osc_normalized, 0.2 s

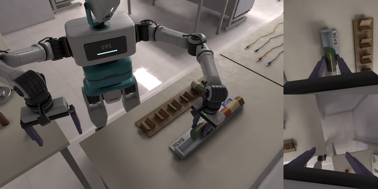R 513 -270 259, 0 0 -100, 0 -100 0, 128. L 589 296 100, -8 -2 -100, -94 -33 8, 47. Base. Camera 985 -110 874, -66 22 -72, 34 94 -3

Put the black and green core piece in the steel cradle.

[0.000, 0.000, 0.000, 0.000, 0.000, 0.000, -1.00, 0.002, 0.002, -0.126, 0.000, 0.000, 0.000, 0.42, 0.000, 0.000, 0.000]
